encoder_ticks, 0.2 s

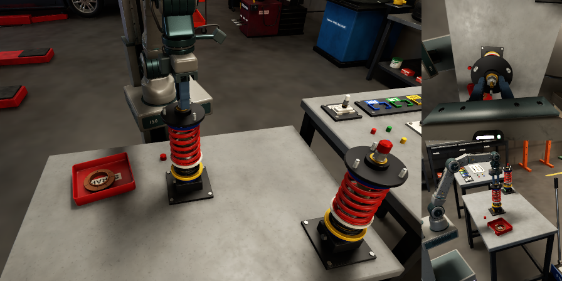R joints 4 25 -6 70 2 86 87, 598 -74 299, 0 0 -100, 99 -11 0, 31. Torso joints 371. Base. Camera 1134 -257 618, -71 34 -62, 43 90 0
2092,2327,1980,2843,2073,3026,3039,31,371,0,0,2048

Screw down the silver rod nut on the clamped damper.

2132,2330,2041,2837,2051,3033,2709,31,371,0,0,2048
